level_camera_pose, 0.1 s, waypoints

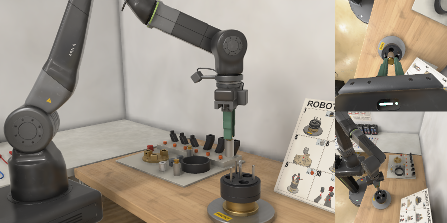R 149 249 932, 0 100 0, 39 0 92, 17. Base. Camera 466, -1 19 98, 100 4 0
R537562483500600500539500592017 B500500500

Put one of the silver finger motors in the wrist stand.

R537569483500600500538500593000
